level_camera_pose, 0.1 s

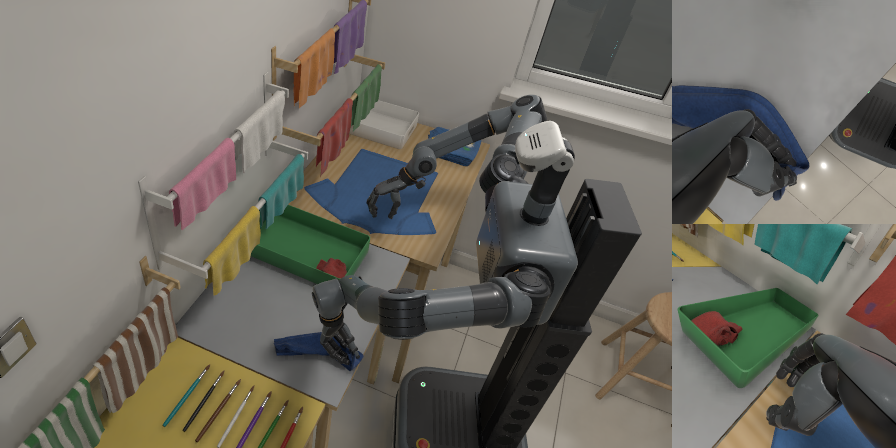R 236 1224 1363, -3 97 -26, -99 1 16, 35, tips 17 21 123, 26 73 125, 6 73 125, -15 73 121. L 133 1320 879, 64 61 -46, 50 -79 -36, 0, tips 16 -36 125, 24 -51 125, 6 -51 125, -13 -48 121. Base. Camera 1346, 5 68 73, 100 -7 0
R559806591497597474401501516035t500500500i500500500m500500500r500500500 L533830470564561454550421464000t500500500i500500500m500500500r500500500 B500500500

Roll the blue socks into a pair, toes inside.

R559806591497597474401501516036m500499500r500499500 L532830471564562454550421464000t506461481i498521490m500512493r500499500
